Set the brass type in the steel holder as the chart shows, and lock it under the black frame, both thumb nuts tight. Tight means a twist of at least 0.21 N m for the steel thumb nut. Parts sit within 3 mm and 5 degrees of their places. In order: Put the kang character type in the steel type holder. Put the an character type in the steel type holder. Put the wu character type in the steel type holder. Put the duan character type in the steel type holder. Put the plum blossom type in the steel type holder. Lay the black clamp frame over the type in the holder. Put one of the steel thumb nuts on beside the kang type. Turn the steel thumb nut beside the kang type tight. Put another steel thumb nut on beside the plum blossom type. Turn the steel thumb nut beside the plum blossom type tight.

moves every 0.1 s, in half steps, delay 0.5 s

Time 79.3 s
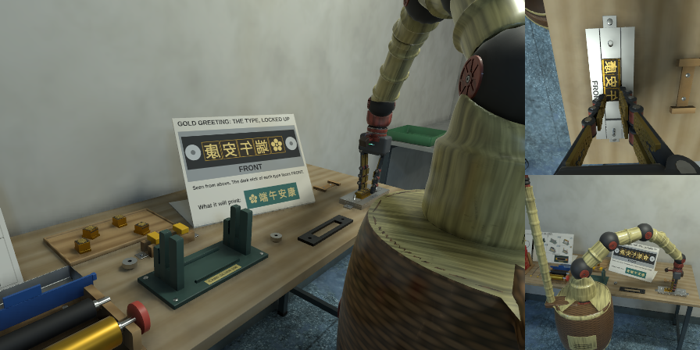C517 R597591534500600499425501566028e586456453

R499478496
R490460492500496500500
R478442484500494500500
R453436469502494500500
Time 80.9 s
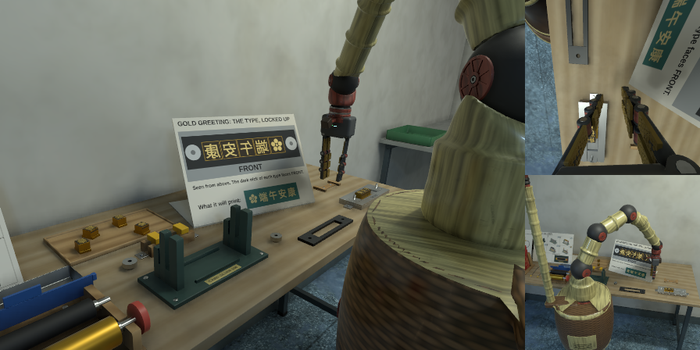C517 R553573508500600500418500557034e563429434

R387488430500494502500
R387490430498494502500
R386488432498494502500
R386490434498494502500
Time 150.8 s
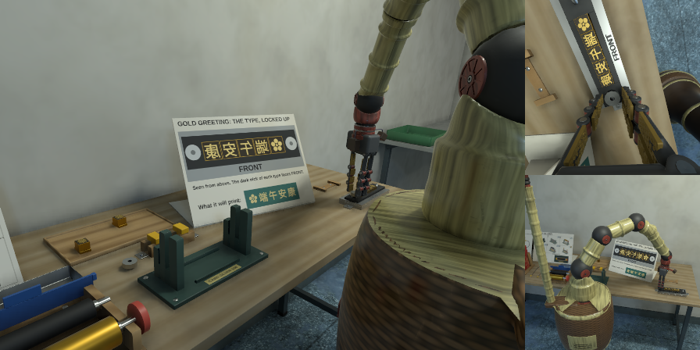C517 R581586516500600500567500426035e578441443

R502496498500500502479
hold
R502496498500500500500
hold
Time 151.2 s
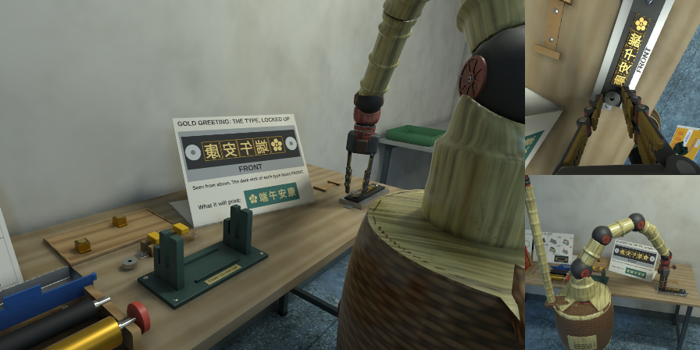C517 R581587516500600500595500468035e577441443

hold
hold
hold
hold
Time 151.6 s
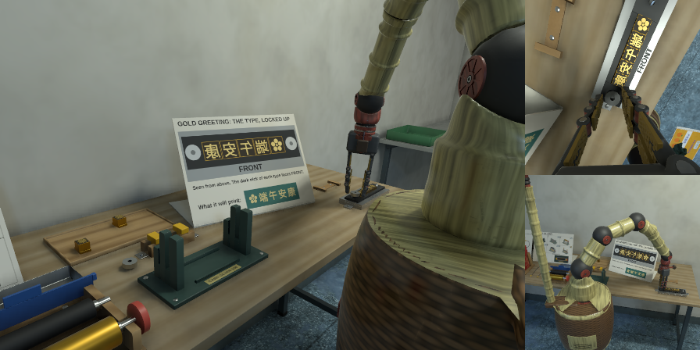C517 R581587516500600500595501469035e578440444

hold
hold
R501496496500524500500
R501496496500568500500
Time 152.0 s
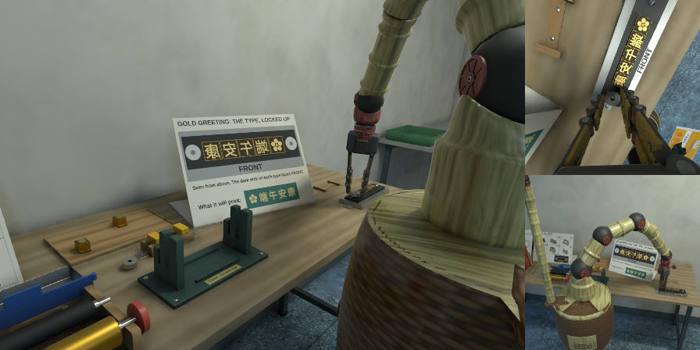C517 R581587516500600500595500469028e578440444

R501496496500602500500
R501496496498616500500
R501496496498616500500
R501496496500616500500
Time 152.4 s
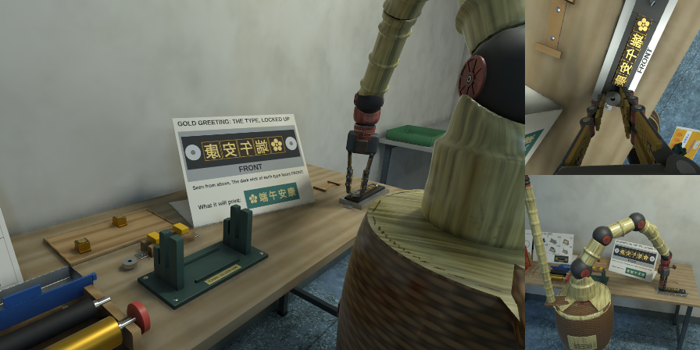C517 R581587516500600500595500468027e578440444

R501496496500616500500
R501496496500616500500
R501496496498616502500
R501496496498616502500
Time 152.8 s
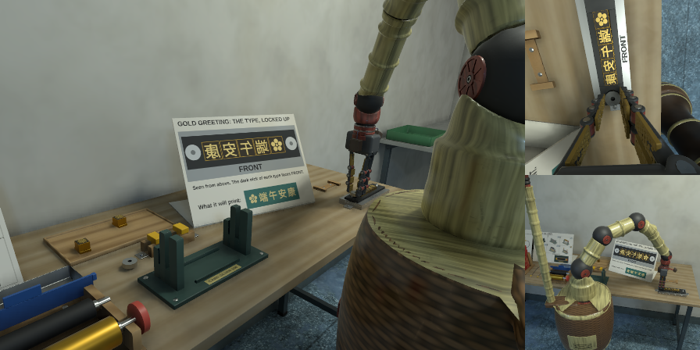C517 R581587516500600500560500420027e578440444

R501496496498616500500
R501496496498616500500
R499496496498616500500
R499496496500616500500
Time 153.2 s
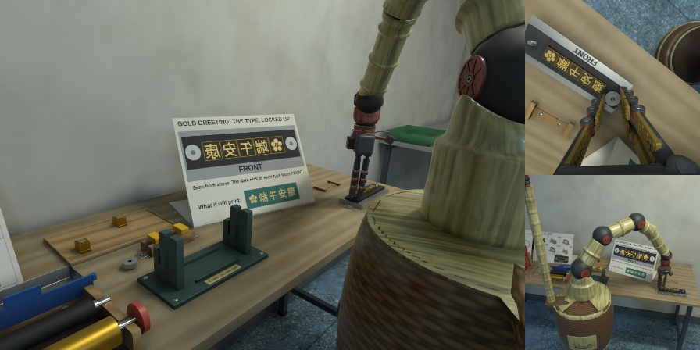C517 R581587516500600500472501404027e578440444

R499496496498614502500
R499496496500614502500
R499496496500616502500
R499496496500616502500
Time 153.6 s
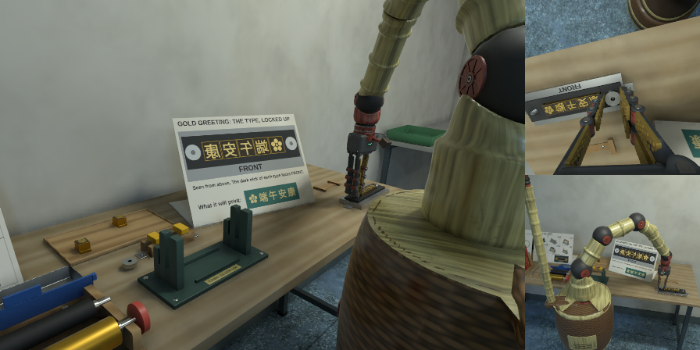C517 R581587516500600500410500456027e578440444

R500496498500616502500
R500496498500616502500
R500496498500614502500
R500496498500614502500
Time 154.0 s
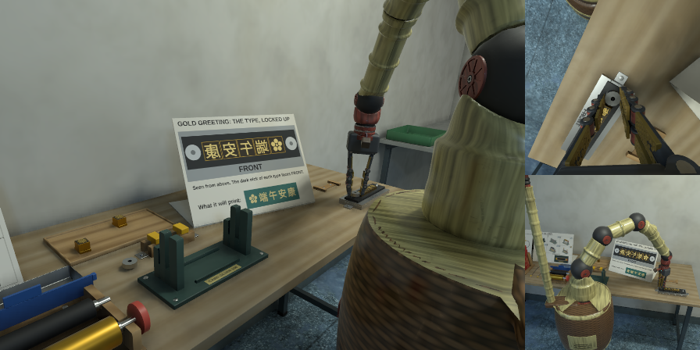C517 R581587516500600500406500535027e578440444

R500496498500616502500
R502496498500616500500
R502496498500616500500
R502496498500614500500
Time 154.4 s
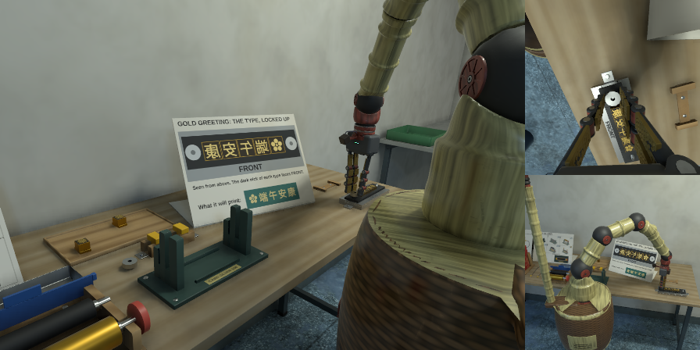C517 R581587516500600500453500588027e578440444

R502496498500614500500
R502496498500616500500
R502496498500592500500
R502496498500548500500
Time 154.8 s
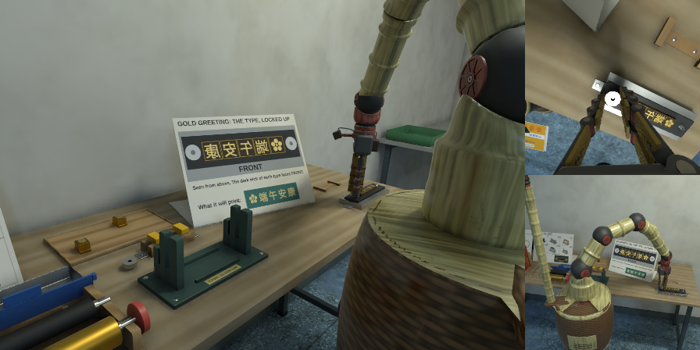C517 R581587516500600500542500591027e578440444

hold
hold
hold
R502496498500498500510
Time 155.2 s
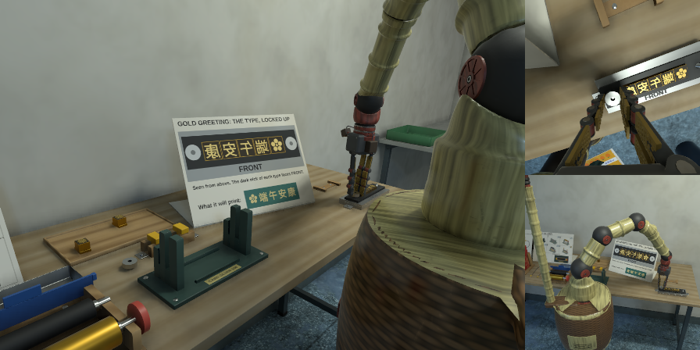C517 R581587516500600500595500532027e578440444

R502496498500498500508
hold
hold
hold
hold
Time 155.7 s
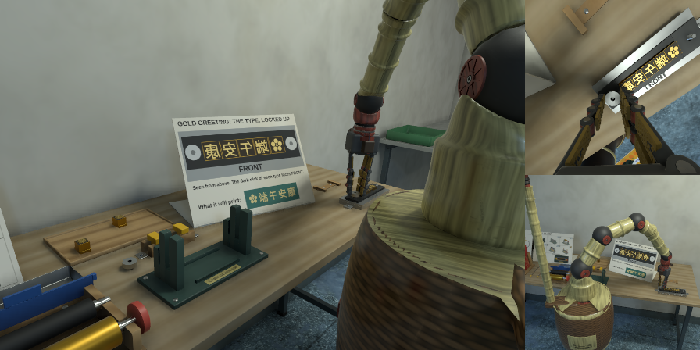C517 R581587516500600500598500520027e578440444

R499496496500476500500
R501496496500432500500
R501496496500398500500
R502496498500386500500
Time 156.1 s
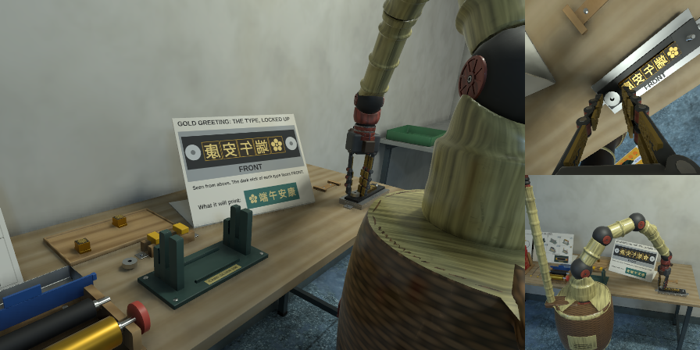C517 R581587516500600500598500520035e578440444

R500496498500386500500
R500496498500384500500
R502496498500384500500
R502496498500384500500
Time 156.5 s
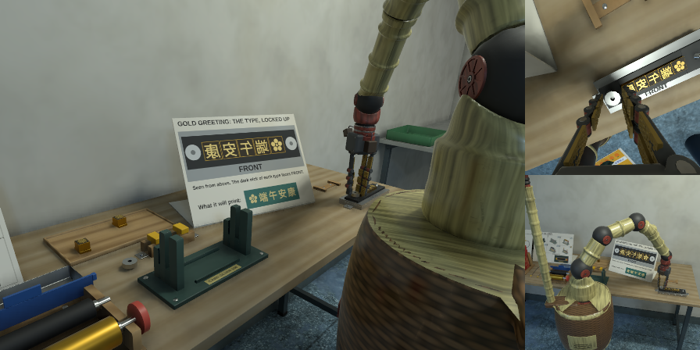C517 R581587516500600500582500558035e578440444

R501496496500386502500
R501496496500386502500
R502496498502386500500
R500496498502384500500
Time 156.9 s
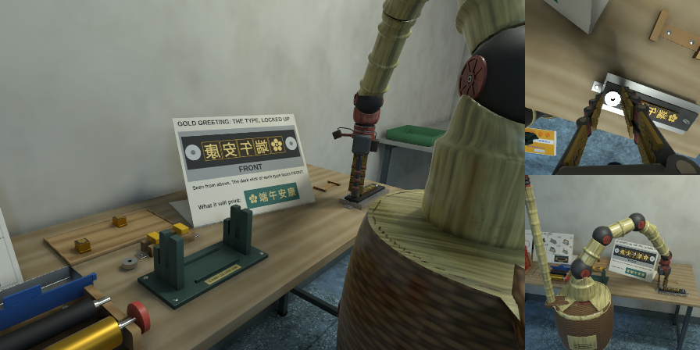C517 R581587516500600500513500599035e578441444

R500496498500384500500
R502496498500384500500
R502496498502384500500
R502496498502386500500
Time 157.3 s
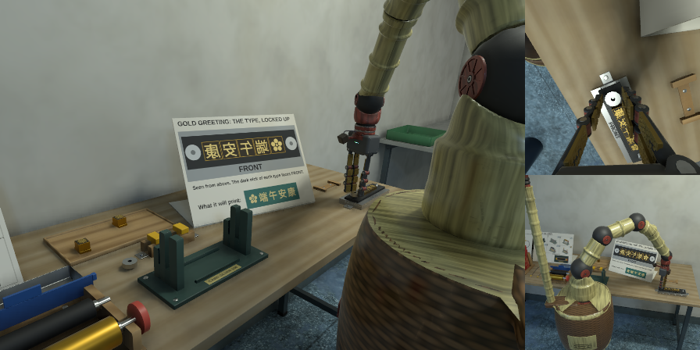C517 R581587516500600500445500583035e578441444

R500496498500386500500
R500496498500384500500
R500496498502384500500
R502496498502386500500
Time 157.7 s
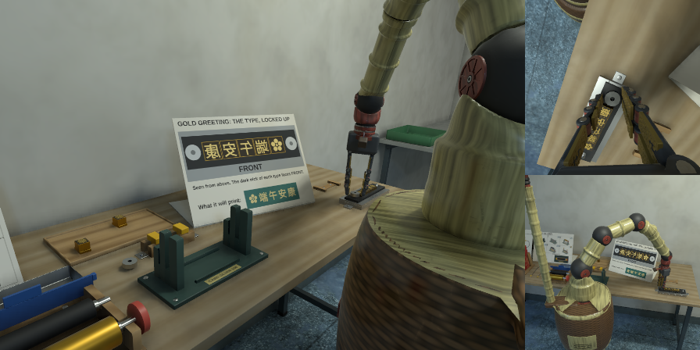C517 R581587516500600500400500505035e578441444

R502496498502386500500
R502496498500384500500
R502496498500384500500
R502496498502384500500
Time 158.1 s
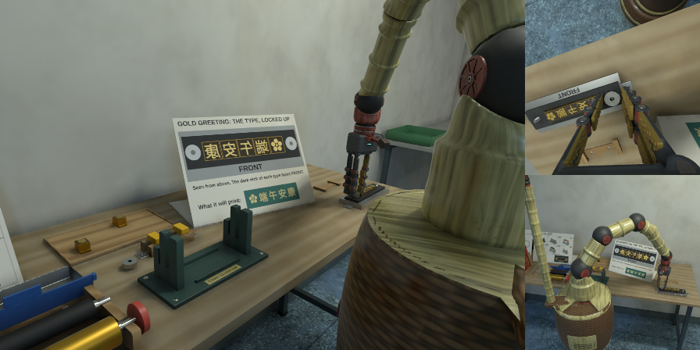C517 R581587516500600500421500438035e578441444

R500496498502386500500
R499496496502386500500
R499496496500384500500
R502496498500384500500
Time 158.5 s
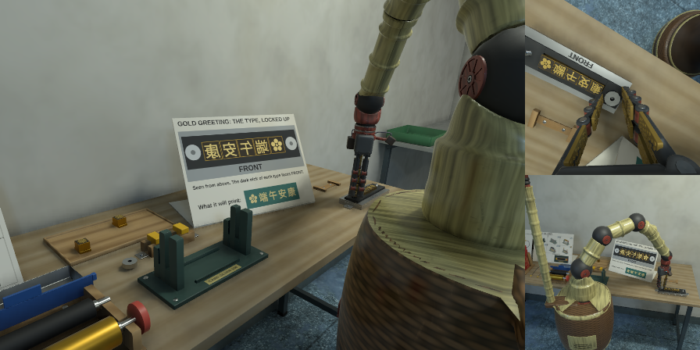C517 R581587516500600500492500400035e578441444

R502496498502410500500
R502496498502454500500
hold
hold
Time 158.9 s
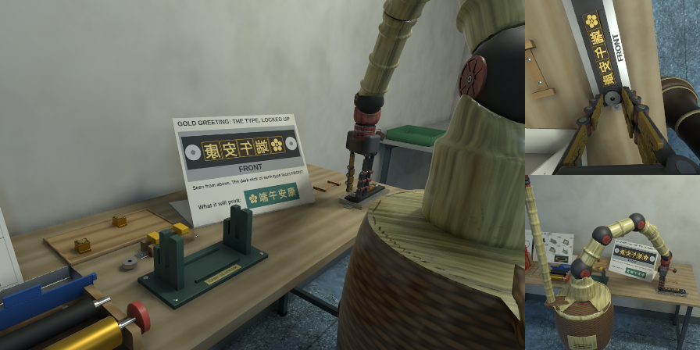C517 R581587516500600500567500426035e578441444

R500496498500500500479
hold
hold
hold
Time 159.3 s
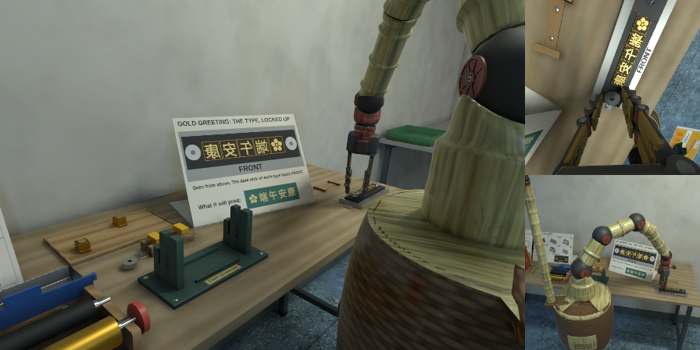C517 R581587516500600500595500469035e578441443

hold
hold
hold
hold
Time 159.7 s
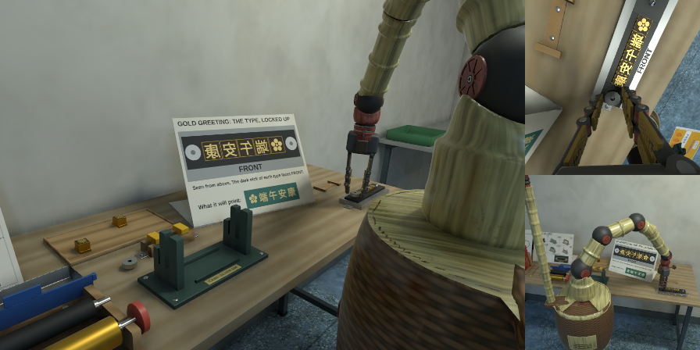C517 R581587516500600500595500469035e578441444

hold
hold
R501496496500526500500
R501496496500568500500
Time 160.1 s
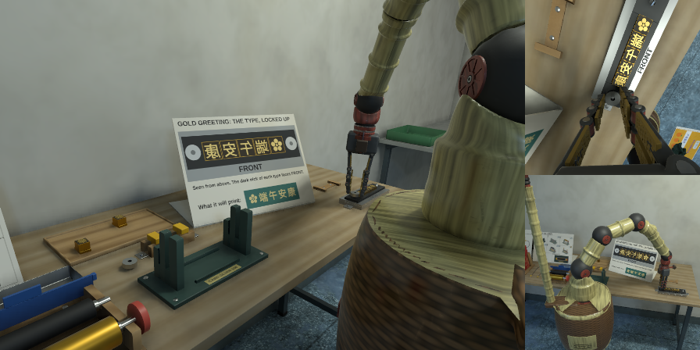C517 R581587516500600500595500469028e578441444

R501496496500602500500
R501496496500614500500
R501496496500616500500
R501496496498616502500
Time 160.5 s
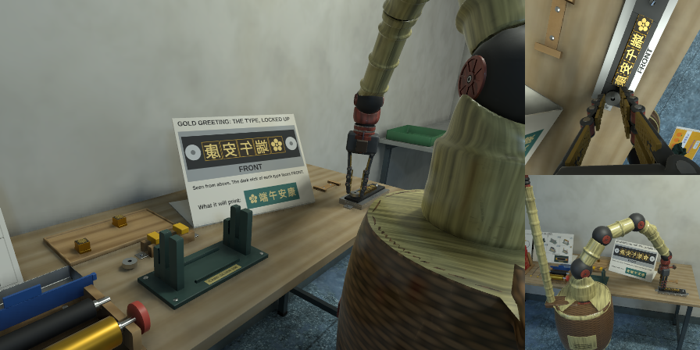C517 R581587516500600500593500463027e578441444

R501496496498616502500
R501496496500616500500
R501496496500616500500
R501496496498616500500
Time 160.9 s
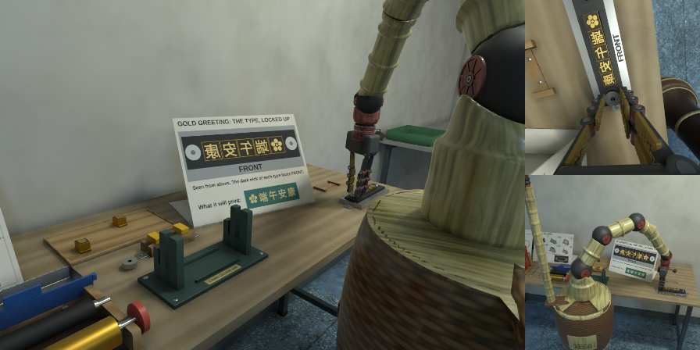C517 R581587516500600500542500409027e577441443

R501496496498616500500
R501496496498614500500
R501496496500616502500
R499496496500616502500
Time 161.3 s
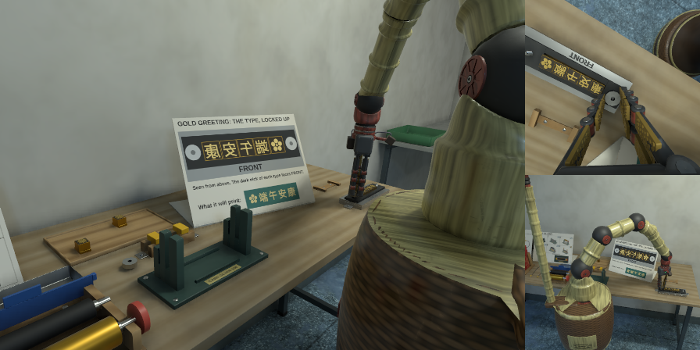C517 R581587516500600501461501408027e578441443

R499496496498616502500
R499496496498616502500
R499496496500616502500
R499496496500616502500
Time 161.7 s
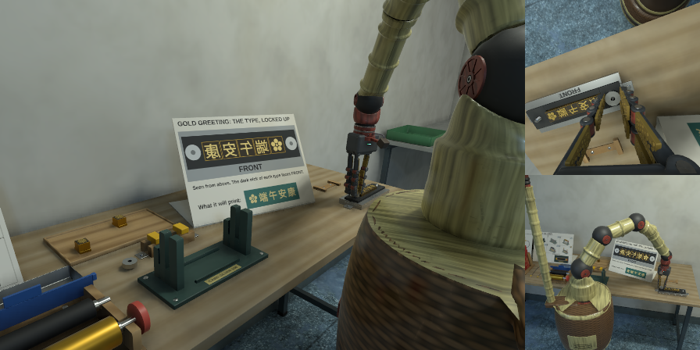C517 R581587516500600500406501466027e578441443

R500496498500616502500
R500496498500616502500
R500496498500618500500
R502496498500618500500
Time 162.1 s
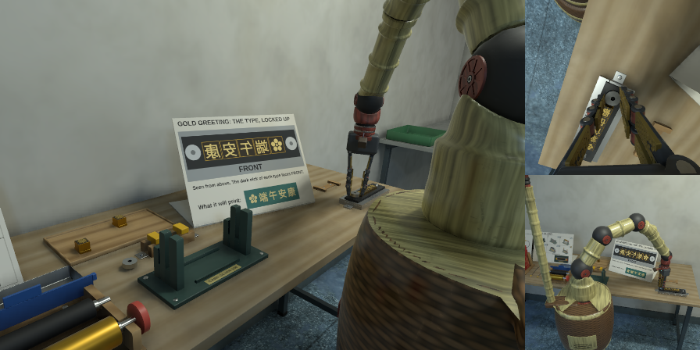C517 R581587516500600500407500536027e578441444

R504496497500612500500
R504496497500602500500
R505496497500590500500
R502496498500576500500
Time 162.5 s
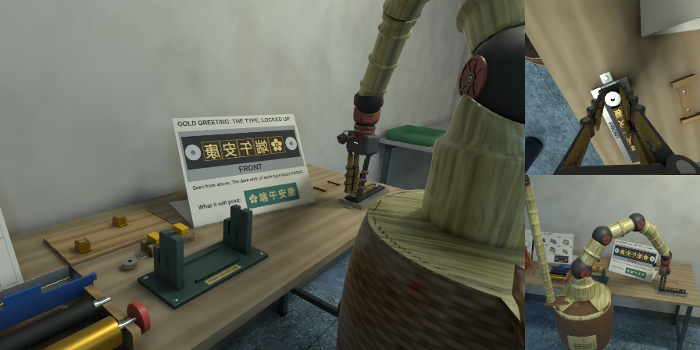C517 R581587516500600500463500593028e578441444

R502496498502554498500
R502496498500528498500
R504496497500508500500
hold
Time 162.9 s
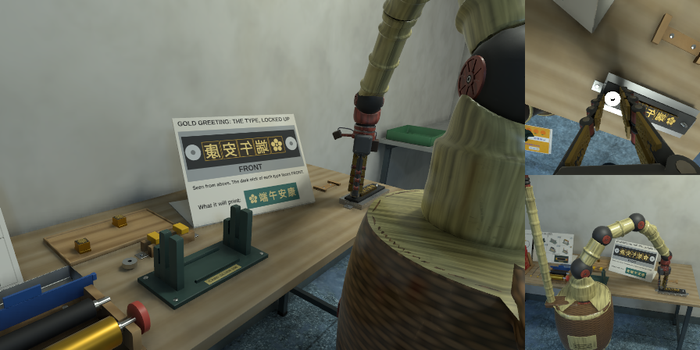C517 R581587516500600500536500593028e578441444

hold
R503496495500500500515
hold
hold
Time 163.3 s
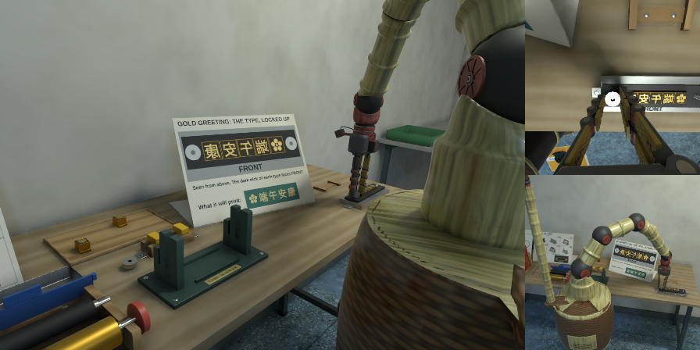C517 R581587516500600500563500577027e578441444

hold
hold
R500496498
hold
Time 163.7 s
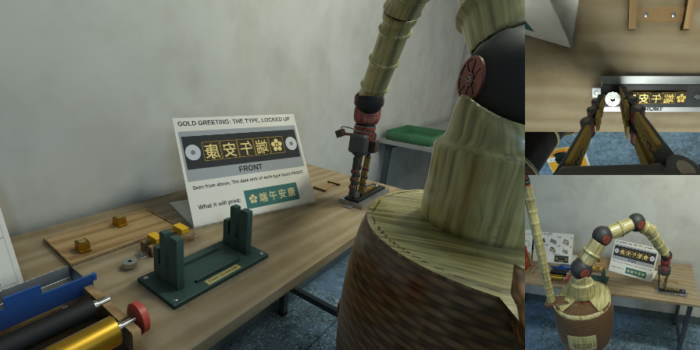C517 R581587516499600500563500577027e578441444

hold
R500490498500496500500
R499478496500490500500
R490462490502480500500
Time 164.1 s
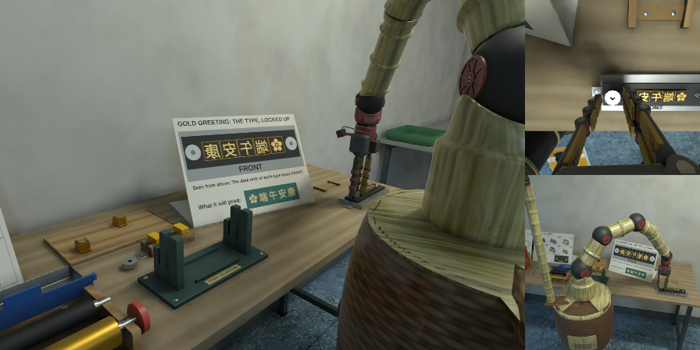C517 R581587516499600500564500577042e578441444

R477446480502468500500
R454442465500456500500
R430448447500450500500
R408462432500448498500
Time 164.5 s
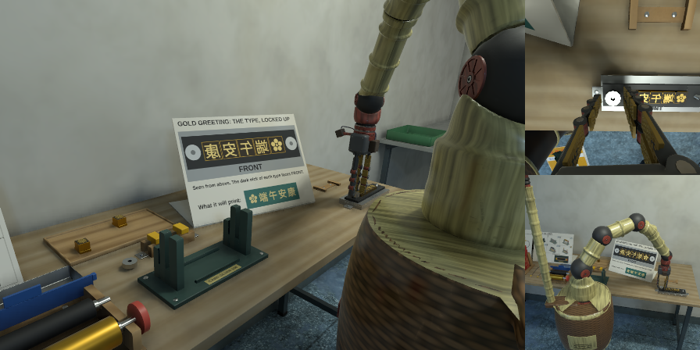C517 R581586516500600500562500578042e578441444

R400468425498448498500
R396472424498450500500
R396476424498452502500
R396478422498452502500
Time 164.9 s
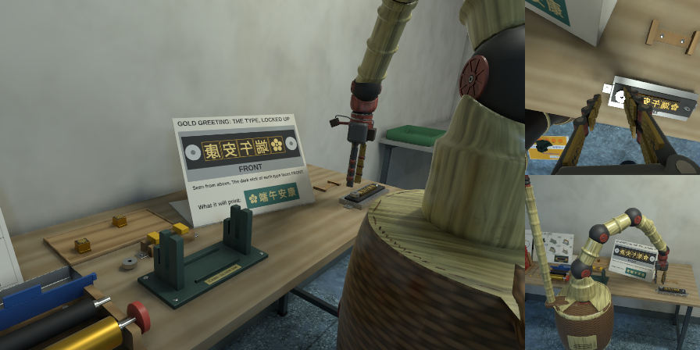C517 R574576512500600501541499591042e575433438

R394476424498454502500
R394476422498456500500
R394474424498458500500
R392474425498458502500
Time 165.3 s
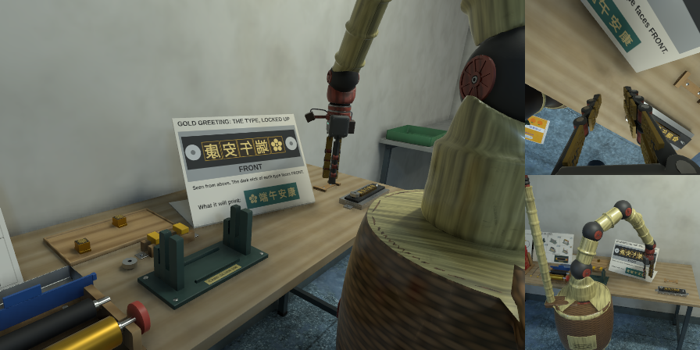C517 R550570495501600501501499600042e562421426

R393474427498458502500
R393476427498458502500
R393476427498460502500
R390474425498460502500
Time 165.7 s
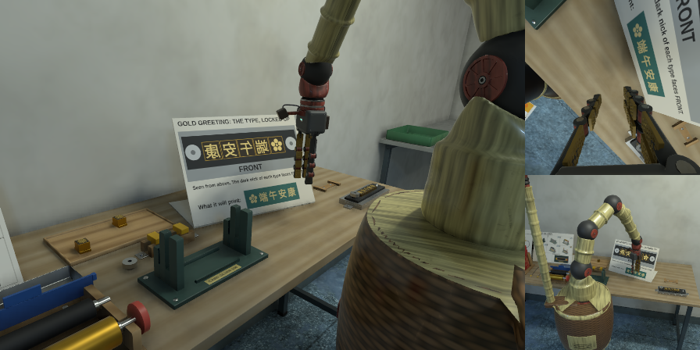C517 R528566480501600501469500595042e551416416

R390476425498460500500
R391480427498460500500
R391486427498460502500
R390496425498462502500
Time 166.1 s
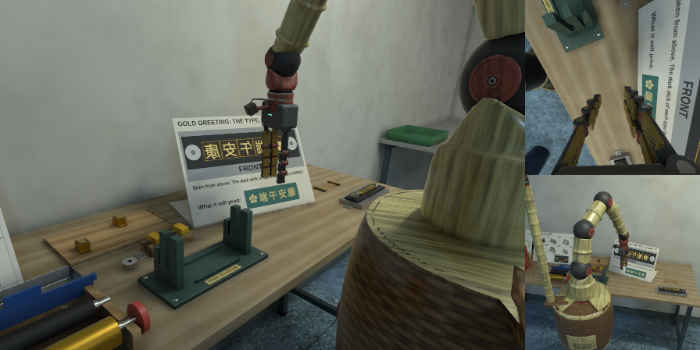C517 R506561465500600501442499582042e542412406

R392506425498462502500
R394518424498460502500
R398530423498460502500
R400540425498462502500
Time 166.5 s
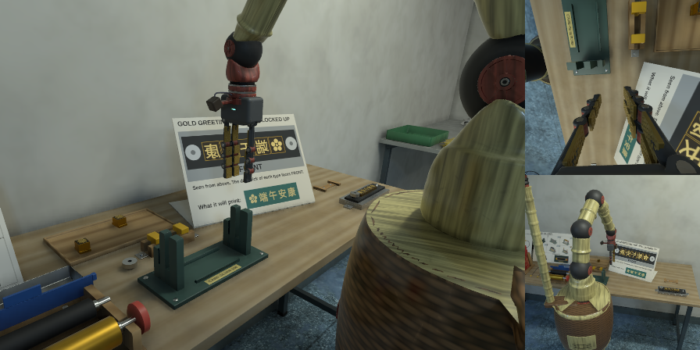C517 R483558450501600501421500562042e532411398

R405548426498464502500
R409556427498464502500
R415566428498464502500
R432572439498468502500
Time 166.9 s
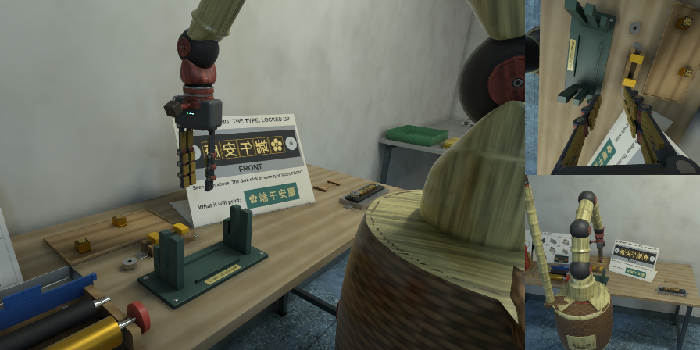C517 R464560437501600501409500541042e523413393

R458576454498474502500
R480566472499482504500
R491548488499490504500
R499526496
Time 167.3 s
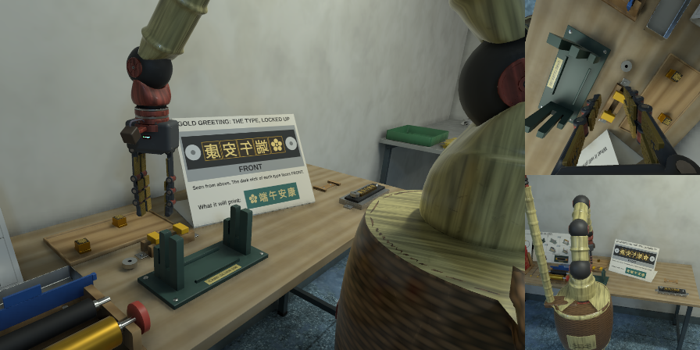C517 R445571422501600501401501515042e508422389

R502510500500498502500
hold
hold
hold
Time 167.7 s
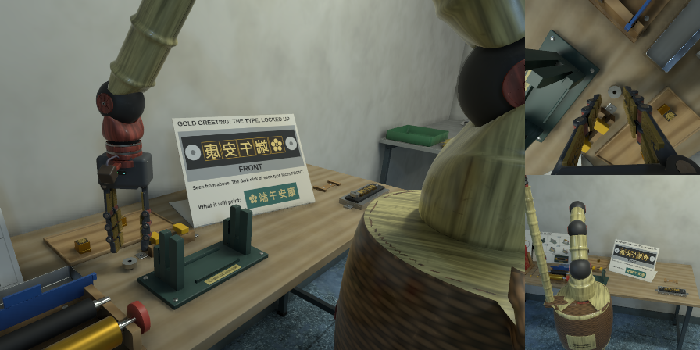C517 R436586413501600500400501498042e497433386

hold
hold
R503496504
hold
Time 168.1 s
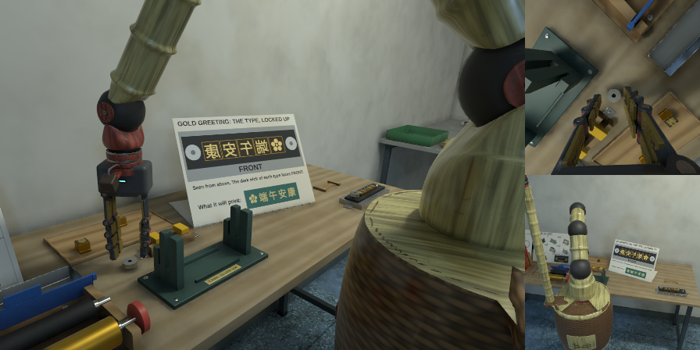C517 R436588412500600500400500496042e496436387

hold
R504498501
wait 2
R500500502
R498504502
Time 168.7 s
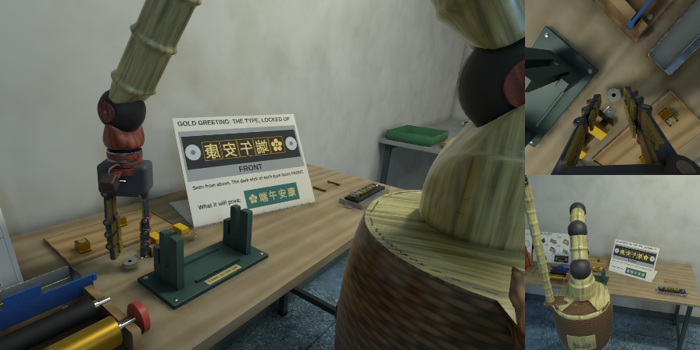C517 R436588413500600500400500497042e496436387

R498512502500498500500
R500516500
R502518500
R502516500
R502508502
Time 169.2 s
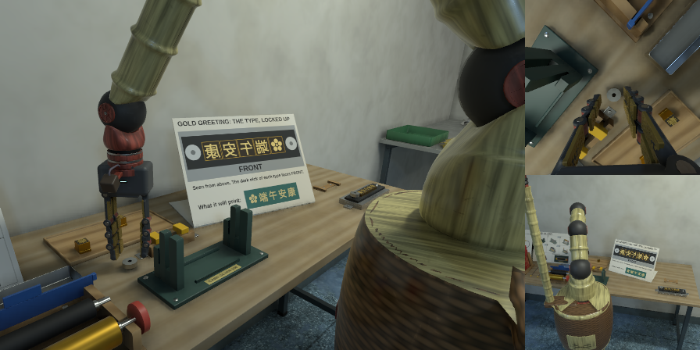C517 R436589413500600500400500497042e496436387

R502502502
R502498502
R504498499500500500472
hold
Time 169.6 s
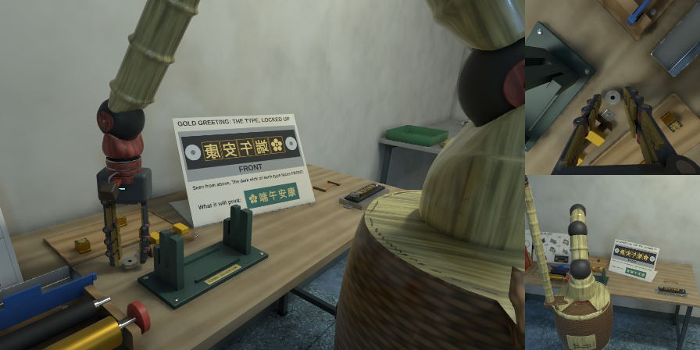C517 R435593413500600500400500496042e494439388

hold
hold
hold
hold
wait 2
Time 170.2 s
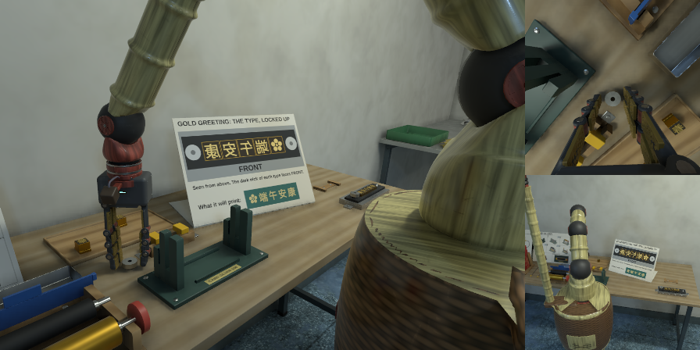C517 R435594413500600500400500496042e493440388

hold
hold
hold
hold
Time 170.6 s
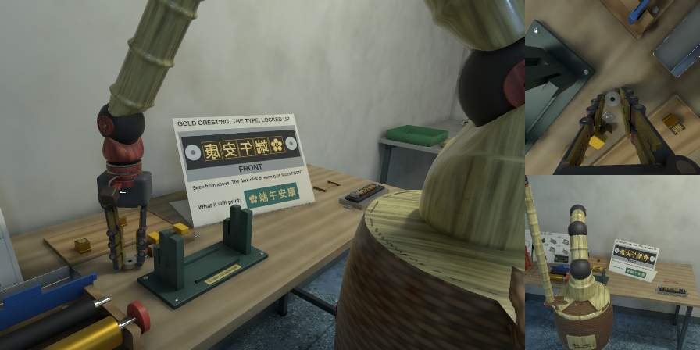C517 R435594413500600500400500496028e493440388

R502484500498496500500
R504468497498492500500
R505438495500484500500
R513418495500476500500
